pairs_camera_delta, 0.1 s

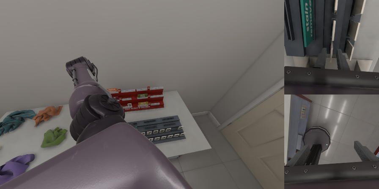R 464 388 176, 0 69 73, 55 61 -58, 110. L -155 329 741, 0 69 73, 15 72 -68, 24. Base. Head 57 46. Camera 840, 0 -69 -73

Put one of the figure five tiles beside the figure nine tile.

R: position x=+0 y=+0 z=+0 rotation rx=+0.1 ry=+0.0 rz=+0.0 | L: position x=+1 y=+0 z=+0 grip=-24 | base forward=+0 left=+0 turn_left=+0.0 | head pan=-0.1 tilt=+0.0
